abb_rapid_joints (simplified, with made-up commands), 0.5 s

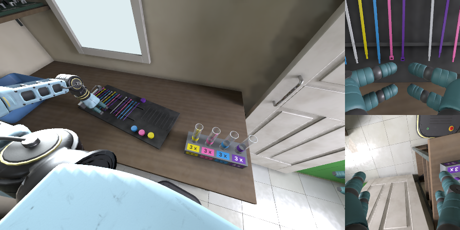R joints 24 125 -17 126 -58 80 110, 327 -384 251, 0 0 -100, 0 100 0, 112, tips 19 -66 131, 19 66 131, -19 66 131, -19 -66 131. L joints 71 107 -95 96 -84 59 -105, 312 593 38, 13 0 -99, -3 -100 0, 14, tips 19 15 109, 19 -15 110, -19 -15 109, -19 15 109. Torso joints 654. Base. Head 26 53. Camera 117 33 565, 53 26 -80, 44 -90 0
T_ROB_R: MoveAbsJ [23.9,124.5,-17.5,125.6,-58.4,80.3,110.3], v10, fine, tool0;
T_ROB_R: g_MoveTo 111.7;
T_ROB_R: Set_thumb [18.6,-65.8,131.2];
T_ROB_R: Set_index [18.6,65.7,131.2];
T_ROB_R: Set_middle [-18.6,65.7,131.2];
T_ROB_R: Set_ring [-18.6,-65.7,131.2];
T_ROB_L: MoveAbsJ [70.8,107.4,-95.0,96.0,-84.3,59.1,-105.4], v10, fine, tool0;
T_ROB_L: g_MoveTo 13.7;
T_ROB_L: Set_thumb [18.6,14.8,109.3];
T_ROB_L: Set_index [18.6,-15.1,109.7];
T_ROB_L: Set_middle [-18.6,-14.5,109.0];
T_ROB_L: Set_ring [-18.6,14.8,109.3];
Set_torso [654.1];
Set_base [0.0,0.0,0.0];
Set_head [26.0,53.4];

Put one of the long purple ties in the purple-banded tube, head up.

T_ROB_R: MoveAbsJ [24.0,124.5,-17.5,125.6,-58.4,80.3,110.2], v10, fine, tool0;
T_ROB_L: MoveAbsJ [69.3,104.8,-97.5,93.8,-83.9,55.1,-106.2], v50, fine, tool0;
T_ROB_L: g_MoveTo 13.9;
T_ROB_L: Set_thumb [18.6,15.0,109.2];
T_ROB_L: Set_index [18.6,-15.2,109.6];
T_ROB_L: Set_middle [-18.6,-14.6,109.0];
T_ROB_L: Set_ring [-18.6,14.4,109.2];
Set_base [0.0,-0.2,0.0];
